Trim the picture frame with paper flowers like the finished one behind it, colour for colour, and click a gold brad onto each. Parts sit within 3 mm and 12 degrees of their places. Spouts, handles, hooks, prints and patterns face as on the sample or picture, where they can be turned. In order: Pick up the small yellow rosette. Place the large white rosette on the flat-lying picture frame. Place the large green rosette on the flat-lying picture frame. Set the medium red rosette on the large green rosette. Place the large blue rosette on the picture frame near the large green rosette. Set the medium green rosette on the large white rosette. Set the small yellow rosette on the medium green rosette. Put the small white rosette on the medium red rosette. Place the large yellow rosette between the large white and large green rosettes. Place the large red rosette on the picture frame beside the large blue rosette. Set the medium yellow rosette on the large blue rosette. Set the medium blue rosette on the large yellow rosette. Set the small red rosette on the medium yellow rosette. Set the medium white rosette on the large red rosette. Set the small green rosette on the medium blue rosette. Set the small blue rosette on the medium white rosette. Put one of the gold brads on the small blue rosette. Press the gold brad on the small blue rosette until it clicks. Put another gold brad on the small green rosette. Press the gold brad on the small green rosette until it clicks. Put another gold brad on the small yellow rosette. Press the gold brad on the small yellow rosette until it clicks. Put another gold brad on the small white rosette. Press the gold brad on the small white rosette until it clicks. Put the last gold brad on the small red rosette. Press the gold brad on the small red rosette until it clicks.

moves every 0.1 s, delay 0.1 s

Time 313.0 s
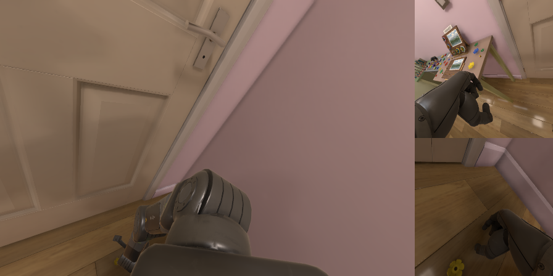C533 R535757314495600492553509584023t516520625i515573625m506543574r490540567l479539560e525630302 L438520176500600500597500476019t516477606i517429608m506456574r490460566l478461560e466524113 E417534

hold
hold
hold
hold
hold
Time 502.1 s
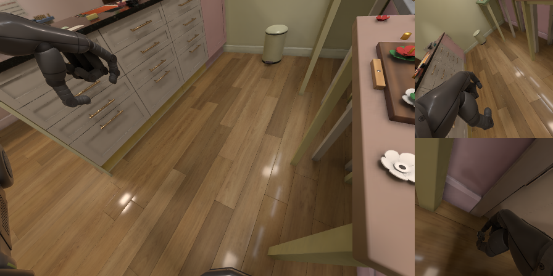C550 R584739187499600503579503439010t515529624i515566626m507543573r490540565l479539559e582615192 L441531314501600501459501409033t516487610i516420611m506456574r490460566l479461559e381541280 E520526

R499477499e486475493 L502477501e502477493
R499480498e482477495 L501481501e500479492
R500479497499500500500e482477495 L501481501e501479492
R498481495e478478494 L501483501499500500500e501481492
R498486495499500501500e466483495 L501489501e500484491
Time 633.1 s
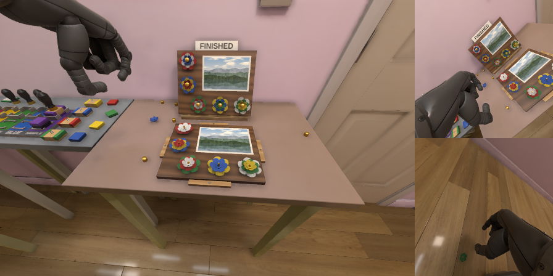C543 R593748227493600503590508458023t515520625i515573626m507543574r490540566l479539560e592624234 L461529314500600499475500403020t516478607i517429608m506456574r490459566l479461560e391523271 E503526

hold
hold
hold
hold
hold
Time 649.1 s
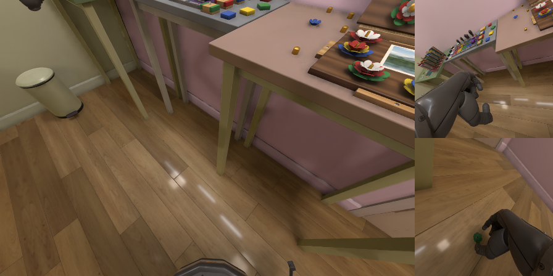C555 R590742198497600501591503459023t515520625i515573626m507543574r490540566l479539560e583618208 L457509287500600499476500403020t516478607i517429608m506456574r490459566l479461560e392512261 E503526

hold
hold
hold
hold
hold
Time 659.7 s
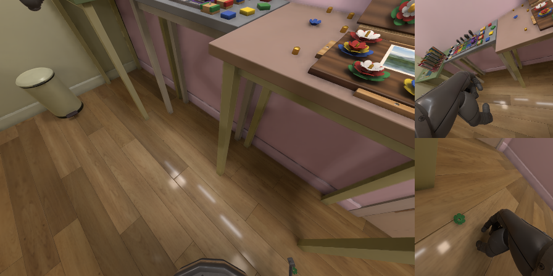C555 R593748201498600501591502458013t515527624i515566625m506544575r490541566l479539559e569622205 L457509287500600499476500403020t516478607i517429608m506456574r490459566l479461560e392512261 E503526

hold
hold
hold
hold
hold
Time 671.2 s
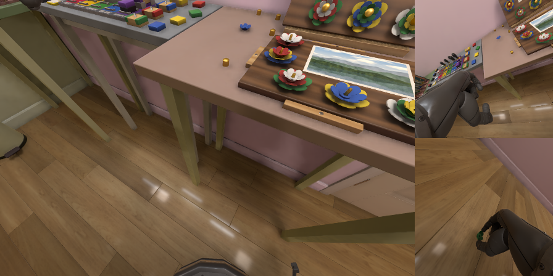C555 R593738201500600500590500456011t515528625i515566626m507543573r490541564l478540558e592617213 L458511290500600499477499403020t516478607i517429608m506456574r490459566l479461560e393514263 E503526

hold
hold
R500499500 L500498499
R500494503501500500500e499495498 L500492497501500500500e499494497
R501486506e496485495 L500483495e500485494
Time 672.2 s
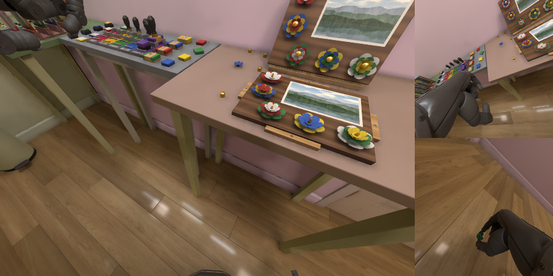C550 R592741215500600502589501455011t515528625i515566626m507543573r490541564l478540558e588619220 L457512300500600501476501403020t516478607i517429608m506456574r490459566l479461560e394518273 E503526

R500479498e485476491 L500481501e503484495
R500479496499500500500e484477491 L500481501e503485496
R499482495e479479490 L500484502499500500500e502487495
R500488495499500500500e470484488 L500491504e500490495
R500495494499500500500e477494491 L500499504499500500500
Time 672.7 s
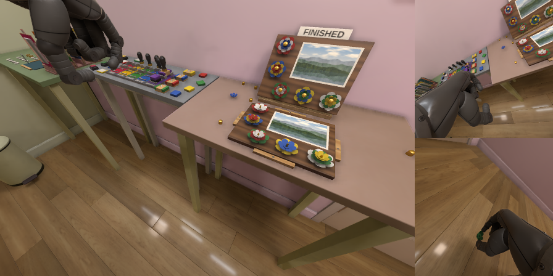C545 R593751220500600501589500455011t515528625i515566626m507543573r490541564l478540558e579628221 L459524308500600500476500403020t516478607i517429608m506456574r490459566l479461560e397530277 E503526

Re491499497
L500501500
hold
hold
hold
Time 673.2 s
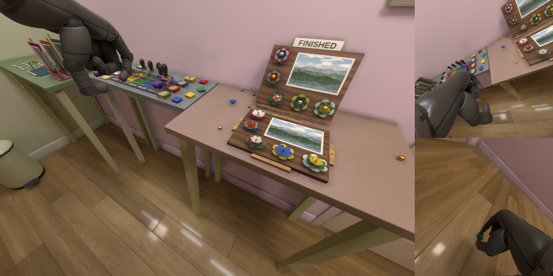C542 R593754223500600500589500455011t515528625i515566626m507543573r490541564l478540558e577630225 L459528313500600500476500403020t516478607i517429608m506456574r490459566l479461560e397533281 E503526

B502501494
B507504482
B512508467
B518511452
B522513441
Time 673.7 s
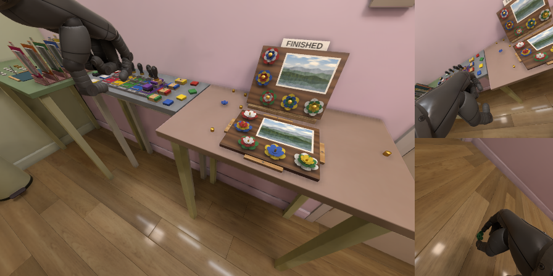C543 R593757227500600500587500451011t515528625i515566626m507543573r490541564l478540558e577634229 L463531322500600500472500404020t516478607i517429608m506456574r490459566l479461560e399536293 E503526

B525514434
B527515430
B528515428
B526515431
Rt499501500 B524513436
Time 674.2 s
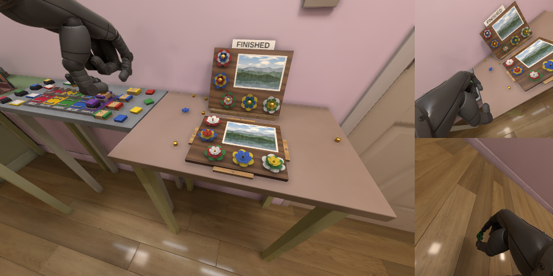C543 R593757217500600500586500449011t515528625i515566626m507543573r490541564l478540558e577633220 L465530316500600499469500405020t516478607i517429608m506456574r490459566l479461560e401536287 E503526

B520511446
R500500500 B516509458
Rt500501500 B510507472
B505503487
hold
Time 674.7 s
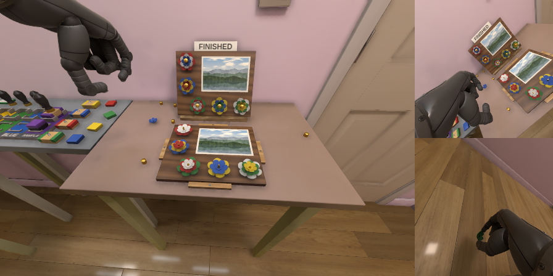C543 R593750223500600500589500454011t515528625i515566626m507543573r490541564l478540558e576626225 L460523315500600499475500403020t516478607i517429608m506456574r490459566l479461560e397529283 E503526

hold
hold
hold
hold
Lt501501503i500498504
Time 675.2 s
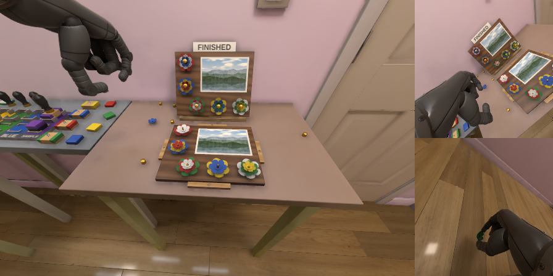C543 R593750224500600500589500454011t515528625i515566626m507543573r490541564l478540558e576626225 L459523315500600500475500403020t516478607i517429608m506456574r490459566l479461560e397529283 E503526

Lt501508511i498489512
Lt502520517i498476516
Lt501529513i499474511
Lt501526505i501480503
Lt498514500i501490499
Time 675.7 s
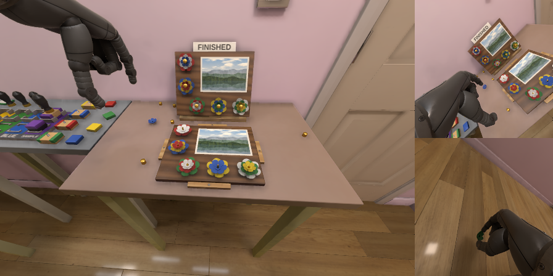C543 R593750224500600500589500454011t515528625i515566626m507543573r490541564l478540558e576626225 L459523314500600500475500403064t518506624i515398625m506456574r490459566l479461560e397529283 E503526

Lt497506499
hold
hold
hold
Re501501494
hold
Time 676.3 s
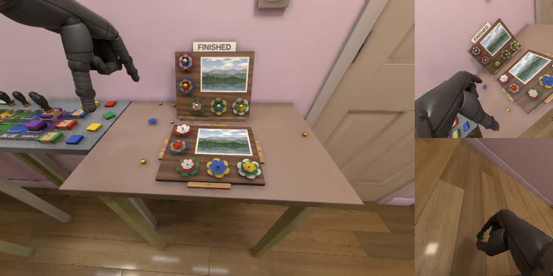C543 R593750224500600500589500454011t515528625i515566626m507543573r490541564l478540558e576626225 L459523314500600500475500403072t515512623i515395624m506456574r490459566l479461560e397529283 E503526

Re500501490
hold
Re499501490
R500499500 Lt500492501i500503501
R502496501 L500500501t500486501i500509501
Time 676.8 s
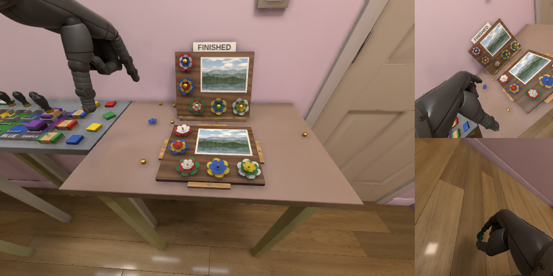C543 R593750224500600500589500454011t515528625i515566626m507543573r490541564l478540558e576627221 L459523314500600500475500403071t515512623i515395624m506456574r490459566l479461560e397529283 E503526

R505491503501498500500 L499501503t500485501i500512501e495498496
R510483505501497500500 L498502507t500487500i500512500e495496495
R515475505500496500500e545482505 L497503511t500487500i500512500e494498495
R520465508500495500500e552474508 L497506516t500486500i500513500e494499495
R523459509500495500500 L496509521t500488500i500512500e492498493
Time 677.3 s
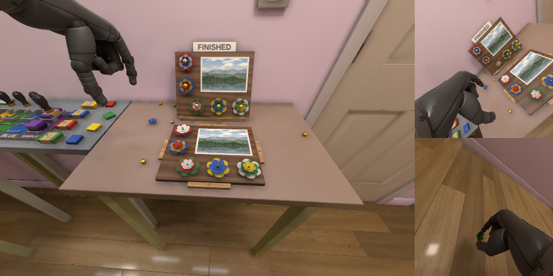C543 R597742226500600500591500459011t515528625i515566626m507543573r490541564l478540558e595620222 L458525318500600500475500403040t515490624i515414625m506456574r490459566l479461560e394528280 E503526

R525454511500494500500 L494511525501499500500t500496500i500511500e492498493
R526451512500493500500 L494513528t500498500i500505500e495500496
R527450513500493500500 L493516531t500499500i500504500
R527449515500493501500 L493518531t500497500
R526450514500493501500 L493520530501499500500t500499500i500504500r500500499l500500499
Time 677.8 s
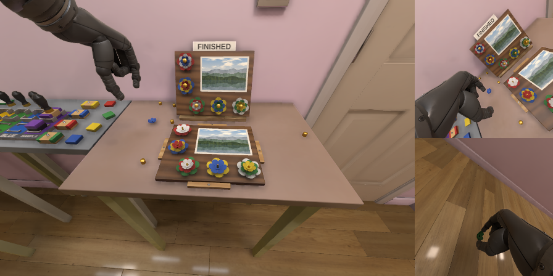C543 R611718232501600500595500469011t515528625i515566626m507543573r490541564l478540558e618600222 L455532333500600500476500403025t515482624i515426625m506456574r490459566l479461560e392529279 E503526

R526449514500492500500 L494521529t500498500m500500498r500500498l500500498
R525449514500492500500 L494523528i500499500m500500501r500501500l501500500
R524450515500493500500 L494525526m500500501l501500501
R524449516501493500500 L494527524501499499500
R523448515500493500500 L494529522r500500501
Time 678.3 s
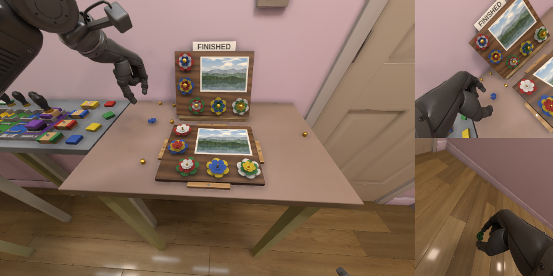C543 R623692239500600500598500481011t515528625i515566626m507543573r490541564l478540558e632576218 L452545348500600500477500403023t516480624i516427625m506457574r490460566l479461559e393537282 E503526

R523448515500493500500 L494529519
R522448516500493500500 L496529515501500500500
R521448516501492500500 L497527511
R520447516500492500500 L497523508
R518447516500493500500 L497518505
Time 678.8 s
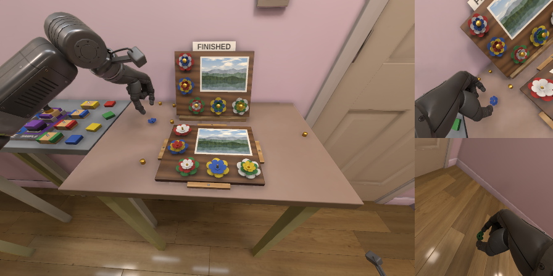C543 R635665247500600500600500495011t515528625i515566626m507543573r490541564l478540558e637552211 L451560357500600501477501403023t516479624i515426625m506457574r490460566l479461560e393544282 E503526

R517447517500493500500 L498514503
R516447517500493500500 L499509501
R515446517500493500500e494466478 L499505501
R514445518501493500500
R512446518501493500500
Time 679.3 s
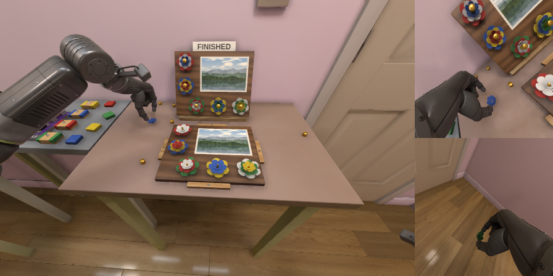C543 R644638256500600500600500507011t515528625i515566626m507543573r490541564l478540558e635532200 L450566359500600501477502403023t516479624i515426625m506457574r490460566l479461560e392547282 E503526

R509446519500493500500
R507446519500493500500
R504445520500493500500
R502445520500493500500e493489488
R499445521500492500500e495494490
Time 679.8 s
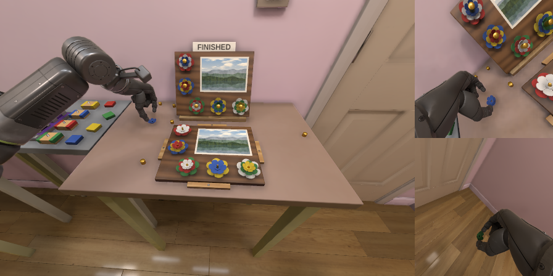C543 R648610267500600500598500520011t515528625i515566626m507543573r490541564l478540558e630522192 L450566359500600502477502403023t516479624i515426625m506457574r490460566l479461560e392547282 E503526

R495446521500492500500
R491446522500493500500
R487447521500493500500
R481450521500493500500
R476452521501493500500e508512515
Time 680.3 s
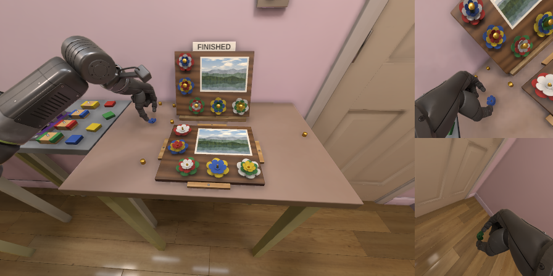C543 R644583278500600500595500532011t515528625i515566626m507543573r490541564l478540558e630521192 L450566359500600502477502403023t516479624i515426625m506457574r490460566l479461560e392547282 E503526

R471454522501493500500
R468457521500493500500
R467465517500494500500e509517533
R469472513500495500500e501493525
R467474512500495500500e491466518
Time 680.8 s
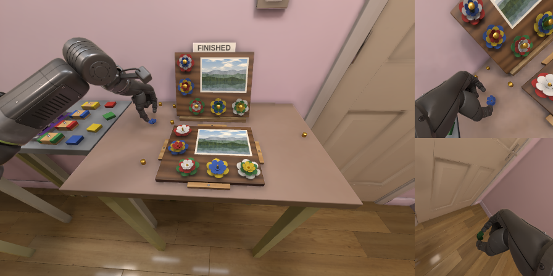C543 R629563289500600500590500543011t515528625i515566626m507543573r490541564l478540558e634527206 L450567359500600501477501403023t516479624i515426625m506457574r490460566l479461560e392547282 E503526

R459471514499493499500
R451473516497492499500
R446475516496492499500
R445478515496493499500
R444482513495493499500e468460531 L500499499
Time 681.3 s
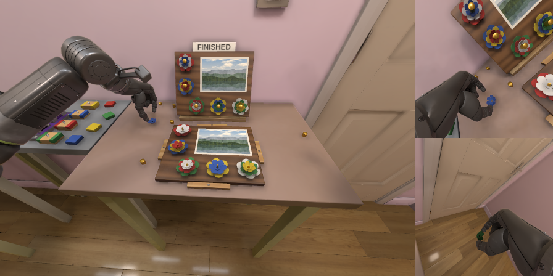C543 R606550296503600494584501554011t515528625i515566626m507543573r490541564l478540558e621500217 L450566359500600501477502403023t516479624i515426625m506457574r490460566l479461560e392547282 E503526

R443485511495492498500e468467533
R442488510495492498500e468473534
R451490508496494499500e475484531
R472495504498496500500e488495519
hold
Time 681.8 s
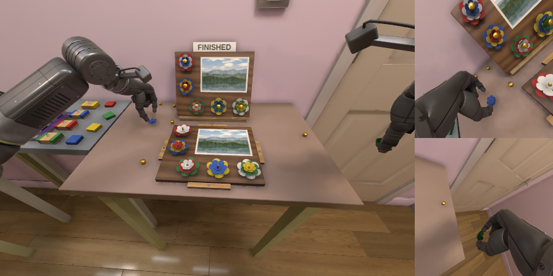C543 R580544301508599486577503563011t515528625i515566626m507543573r490541564l478540558e608488232 L450566359501600501477502403023t516479624i515426625m506457574r490460566l479461560e393547282 E503526

hold
hold
hold
hold
hold
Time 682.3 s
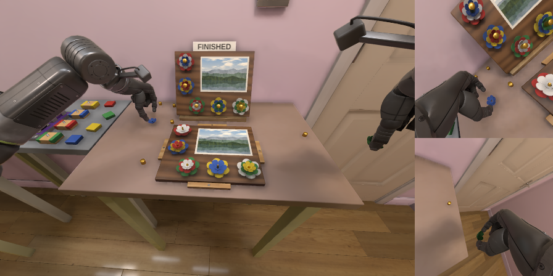C543 R579544301507599486577503564011t515528625i515566626m507543573r490541564l478540558e609488231 L450566358501600502477502403023t516479624i515426625m506457574r490460566l479461560e392547282 E503526

L500499499
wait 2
R477497501498498499500e487494517
R454495504496495497500e474490532
R445496506495493497500e470493539 L499499499
R450499505496494497500e480509546
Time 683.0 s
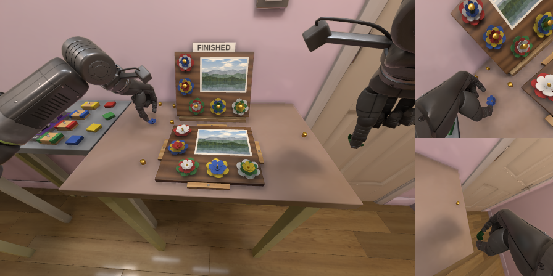C543 R565543303511598483573504568011t515528625i515566626m507543573r490541564l478540558e600486242 L450566359501600501477502403023t516479624i515426625m506457574r490460566l479461560e392547282 E503526

R458500503496494498500e493531558
R470501501497496499500e500542558
R486501500e501532537
Re501515515
hold
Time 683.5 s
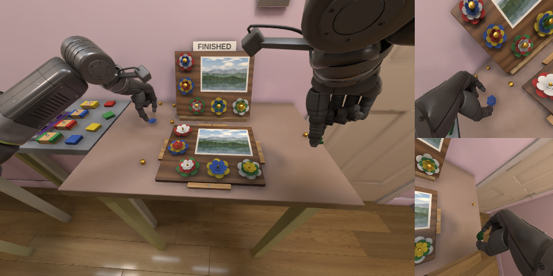C543 R552543303514597479569505572011t515528625i515566626m507543573r490541564l478540558e599499261 L450566358501600501477501403023t516479624i515426625m506457574r490460566l479461560e393547281 E503526

hold
hold
hold
R500499500
hold
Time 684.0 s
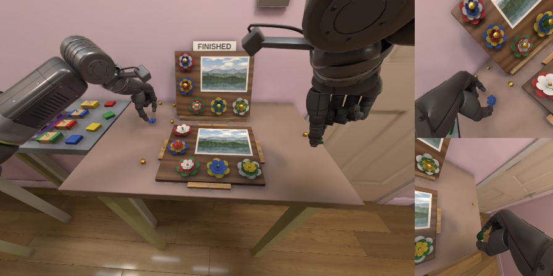C543 R552543303514597479569505572011t515528625i515566626m507543573r490541564l478540558e599499262 L450566358501600501477502403023t516479624i515426625m506457574r490460566l479461560e393547281 E503526

hold
R500499498 L501498498
hold
R501499498
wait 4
R502498499
R505496499 L501498499
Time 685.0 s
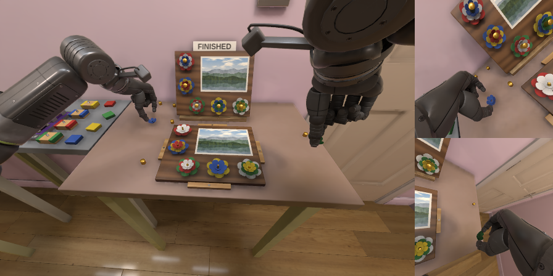C543 R552543303514597479569505572011t515528625i515566626m507543573r490541564l478540558e599499261 L450566358501600502477502403023t516479624i515426625m506457574r490460566l479461560e393547281 E503526

R509494499500502500500e504496493
R514492499501503500500e506495490
R517490498501504501500e508495487
R521489498501504501500e509495485
R524487498501505500500e509494482
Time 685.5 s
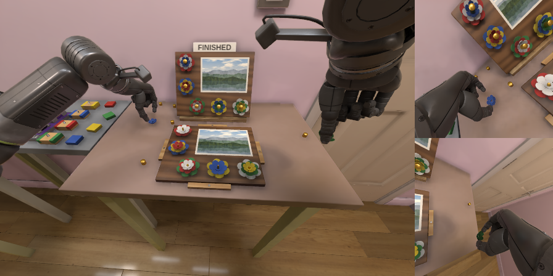C543 R558540303513597480572505569011t515528625i515566626m507543573r490541564l478540558e603497256 L451566358501600502477502403023t516479624i515426625m506457574r490460566l479461560e393547282 E503526

R528485496501506500500e510493479
R531484494501507500500e511494477
R534482492501508501500e512494474 L500498499
R536483490501508500500e511495473
R539482488501508500500e511495470
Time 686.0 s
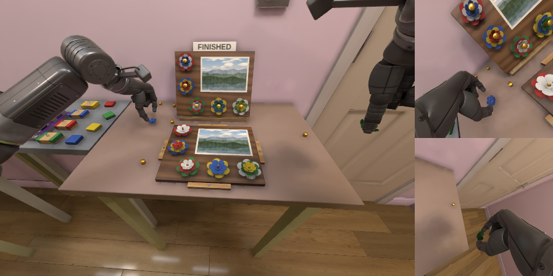C543 R573532301509597480580505560011t515528625i515566626m507543573r490541564l478540558e609493242 L450566358501600501477502403023t516479624i515426625m506457574r490460566l479461560e393547282 E503526

R541483486502509500500e511496469
R543483483502510500500e512497467
R544485479502510500500e511499466
R545488477501509500500e511502465
R546491475502509500500e511505465
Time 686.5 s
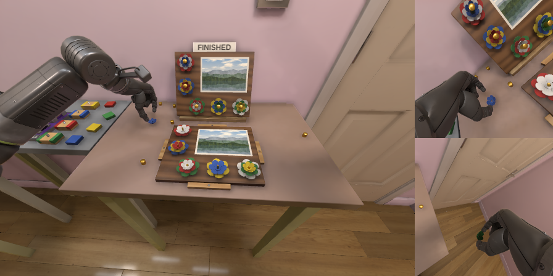C543 R595525293505598481589504546011t515528625i515566626m507543573r490541564l478540558e615493225 L450566358501600502477502403023t516479624i515426625m506457574r490460566l479461560e393547282 E503526

R545495473502509500500e511507465
R544499471502509500500e511510465
R542504471502508500500e511513466
R539510472502506499500e511517468
R536516474502504499500e512521470
